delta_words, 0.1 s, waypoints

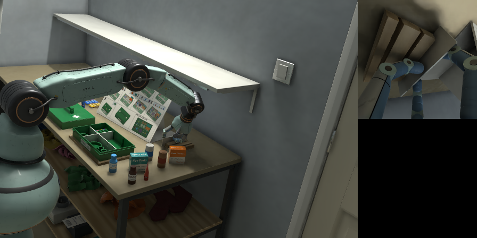R 82 746 1585, -22 89 39, -63 -43 65, 43, tips 0 2 137, 37 22 147, -37 22 147. Base. Camera 779, 5 38 93, 99 -14 0

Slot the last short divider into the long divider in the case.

R left 1 down 4 away 1 tipaway 0 open 1t500501500i500500500m500500500 B500500500
